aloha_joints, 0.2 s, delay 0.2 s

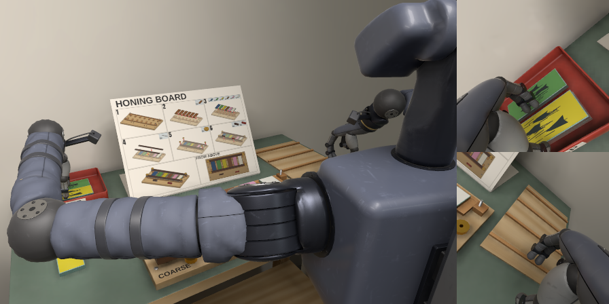R joints 113 54 -104 126 73 -65 60, 483 -149 78, 0 0 -100, 95 32 0, 50, tips 14 14 124, 23 79 125, 6 79 125, -10 40 66, -21 39 60. L joints 60 79 -50 72 74 -61 8, 550 639 29, 0 3 -100, -96 -29 -1, 51, tips 15 -13 124, 24 -79 126, 6 -79 125, -10 -43 56, -22 -42 51. Torso joints 577. Base. Camera -305 355 496, 89 -19 -41, -20 -98 1
[1.055, 1.372, -0.873, 1.251, 1.300, -1.072, 0.143, 0.53, 0.015, -0.013, 0.124, 0.024, -0.079, 0.126, 0.006, -0.079, 0.125, -0.010, -0.043, 0.056, -0.022, -0.042, 0.051, 1.978, 0.944, -1.812, 2.202, 1.268, -1.131, 1.041, 0.52, 0.014, 0.014, 0.124, 0.023, 0.079, 0.125, 0.006, 0.079, 0.125, -0.010, 0.040, 0.066, -0.021, 0.039, 0.060, 0.577, 0.000, 0.000, 0.000]

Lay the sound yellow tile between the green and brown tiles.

[1.022, 1.522, -0.819, 1.315, 1.648, -1.129, -0.295, 0.52, 0.015, -0.014, 0.124, 0.024, -0.078, 0.125, 0.006, -0.079, 0.125, -0.010, -0.041, 0.064, -0.022, -0.041, 0.056, 1.978, 0.944, -1.812, 2.201, 1.268, -1.130, 1.041, 0.52, 0.015, 0.014, 0.124, 0.023, 0.080, 0.126, 0.006, 0.080, 0.125, -0.010, 0.040, 0.066, -0.021, 0.039, 0.060, 0.577, 0.000, 0.000, 0.000]
